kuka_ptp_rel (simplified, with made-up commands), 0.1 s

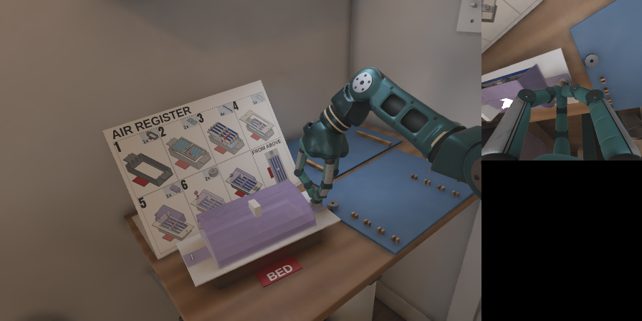R joints 0 -10 115 38 -76 139, 354 92 88, -5 19 -98, -72 -69 -10, 0, tips 0 -8 151, 6 4 151, -6 4 151. Torso joints 803. Base. Camera -157 422 525, 83 -27 -49, -37 -92 -12

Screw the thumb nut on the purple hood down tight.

PTP_REL {A1 -0.08, A2 -0.06, A3 -0.39, A4 0.03, A5 0.42, A6 -0.24}
GRIP(30.7)
SET_thumb({thumb_x 0.0, thumb_y -1.0, thumb_z 0.3})
SET_index({index_x 1.2, index_y 0.1, index_z -0.1})
SET_middle({middle_x -1.2, middle_y 0.6, middle_z 0.3})
